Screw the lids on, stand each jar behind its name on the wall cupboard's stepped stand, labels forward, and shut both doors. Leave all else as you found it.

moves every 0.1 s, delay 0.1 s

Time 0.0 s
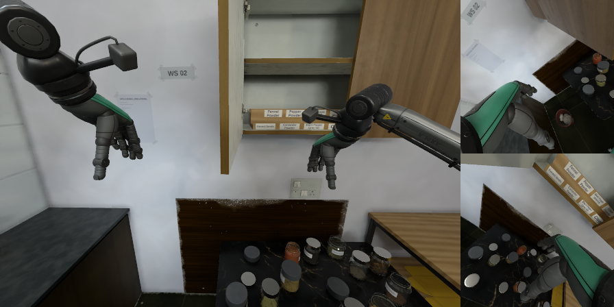C515 R565549367500600499502501600096t515488623i521606624m504606625r487607622l472604602e610540282 L447529337500600500498500400096t515512623i521394624m504394625r487393622l472396602e395497247 E501515

hold
E499510
E498534
E496561
E496578
E496572
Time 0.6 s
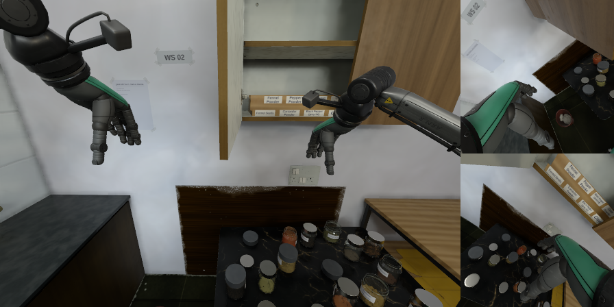C521 R564547367500600499502501600096t515488623i521606624m504606625r487607622l472604602e609538283 L447527337500600500498500400096t515512623i521394624m504394625r487393622l472396602e395495247 E501521

E497548
hold
hold
hold
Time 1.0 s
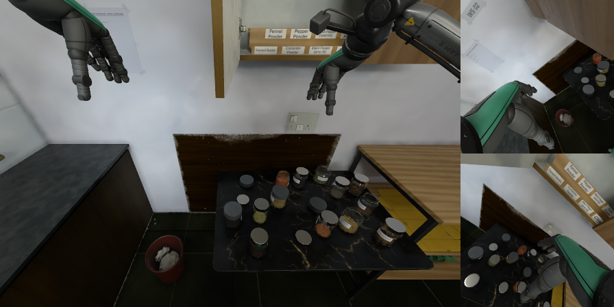C535 R562542369500600499500501600096t515488623i521606624m504606625r487607622l472604602e608533285 L445522337500600500500500400096t515512623i521394624m504394625r487393622l472396602e394490246 E500535

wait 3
Li500499500
Lt500505498i500494497m500497498r500499500
Lt499512494i500487493m500490494r500494497l500497498
Lt499518489i500481488m500486491r500490494l500493495
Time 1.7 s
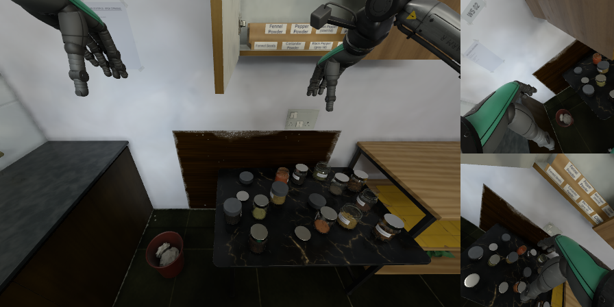C536 R562542369500600499500501600096t515488623i521606624m504606625r487607622l472604602e608533285 L445522337500600500500500400096t515515622i521393624m504392624r487392621l472396602e394490246 E500536

Lt501519485i500481486m500481486r500482487l498485488
Lt500512490i500487488l498484486
Lt500506494m500491493r500492493
Lr500494494
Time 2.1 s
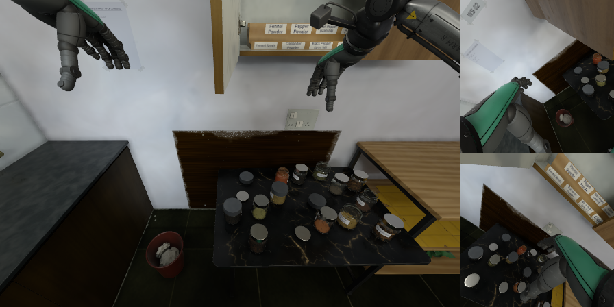C536 R562542369500600499500501600096t515488623i521606624m504606625r487607622l472604602e608533285 L445522337500600500500500400096t515535608i521372609m504372610r487374609l470380589e394490246 E500536

Ll499496495
Ri500501500
Rt500495498i500506497m500503498r500501500
Rt498487494i500515492m500510494r500506497l500503498
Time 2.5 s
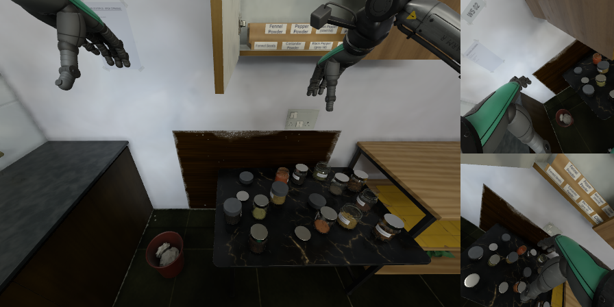C536 R562542369500600499500501600096t515488623i521606624m504606625r487607622l472604602e608533285 L445522337500600500500500400096t515537606i521370607m504370608r487370604l469375584e394490246 E500536

Rt500481488i500519488m500515490r500514491l500507495
Rt500482486i500519487m500515489r500516489l498515488
Rt499489491i500512489m500514489r500516487l498516486
Rt500495495i500506493r500510491
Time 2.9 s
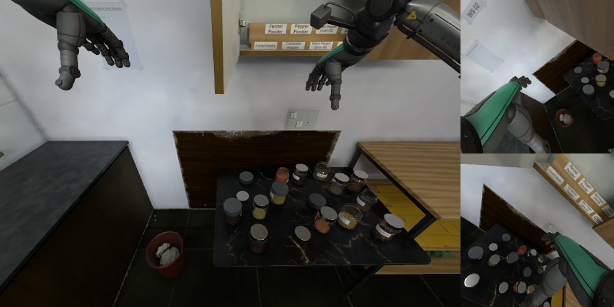C536 R562542369500600499500501600096t515467610i521626612m504623614r487622612l471615594e608533285 L445522337500600500500500400096t515537606i521370607m504370608r487370604l469375584e394490246 E500536

Rt501498497m500505496r500506495l499505494
Rr500503498l499504495
R500500499499500501500t500504504i500495504m500496504r500497503l502496504 L499502499t500496503i500505504m500504503r500503504l501504504
R498500497497502503500t500511509i500489509m500490509r500490508l502491509 L496507497501501499500t500490508i500511509m500510508r500509508l503508509
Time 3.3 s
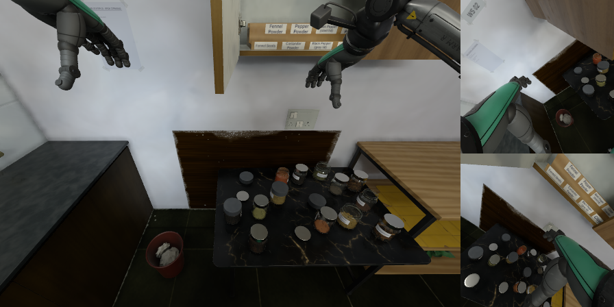C536 R562542369500600499500501600096t515464606i521629607m504630608r487630605l470623586e608533285 L445522337500600500500500400096t515537607i521370607m504370608r487370604l469375584e394490246 E500536

R496501494494504506500t500511509i500489509m500488510r500488510l501488511 L490515495502503498500t500488509i500513510m500512510r500511510l502511511
R493502489489507510500t500510507i500489509m500487509r500488509l500488509 L482527493503505497500t500491507i500511508m500512509r500512509l501505505
R491503485484511514500t500506504i500488508m500487508r500488508l500489507 L477540491504507497500t500494504m500505504r500505504l500505504
R488504482480513517500t500504502i500486507m500487506r500487506l500490506 L474551490505509496500t500495503m500503502r500504502
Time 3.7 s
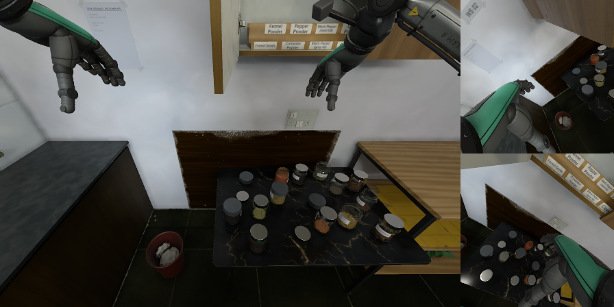C536 R559542365488599488507513599096t515477617i521616619m504615621r487616616l472607600e607533286 L440530335503600503495503400096t515524616i521385619m504384620r487383616l472386595e388497243 E500536

R487505481477515519500t500504502i500485505m500488504r500487504l500493505 L474559492505511496500t500499501i500504501m500502500r500502501
R486505480474517520500t500506503i500488503m500488502r500489502 L478567497503511497500t500508495i500501500m500501500r500501501
R485506479472518520500t500508504i500492501m500488500r500490501l501497502 L484572502501512499500t500503499i500499500m500501501r500501500e491603503
R485506480470519520500t500509504i500490500m500489500r500488500e500502501 L488576507500512501500t500494502i500499500m500500501e503584500
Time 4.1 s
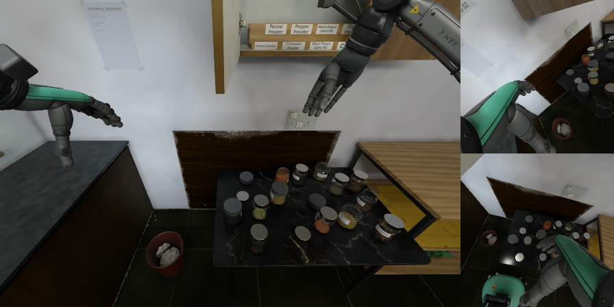C536 R553544356457583463520548585096t515483621i521598626m504599626r487600622l472599605e606534288 L432556333509599508480510403096t515526616i521388620m504386620r487385617l472389597e375531240 E500536

R484506481469520518500t500511503i500489500m500489500r500489500l500496502 L490578511499511502500t500479507i500508503m500505501
R484505481468521516500t500510502i500489500m500489500r500489500l500492503e501503500 L493578513498511503500t500500499i500499500m500500499
R482504481467520515500t500508501i500495500m500495500r500495500l500489503e502505499 L495575515498510504500t500502499i500499500m500499500e503508505
R482503483466519513500t500510500i500496500m500497500r500496500l500491502e501507499 L496571517498509505500t500507498i500496498e505514512
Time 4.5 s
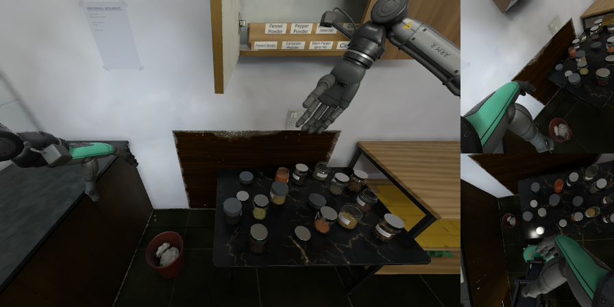C536 R544545348428548451523584548074t515496625i521585626m504584626r487586622l472591608e605536288 L428588337508600505463507407096t515516620i521389621m504387621r487386617l472389597e376557239 E500536

R482504485464518511500t500510500e499511501 L497563517498508505500t502502499m500499500e510529516
R482502487463517509500t500510500l500499500 L499547514498506505500t500501499
R483501488462515507500t500502500i500497500m500498500 L500532510498504504500
R484499489461512505500t501516499i500490499m500494499 L500515505499502502500
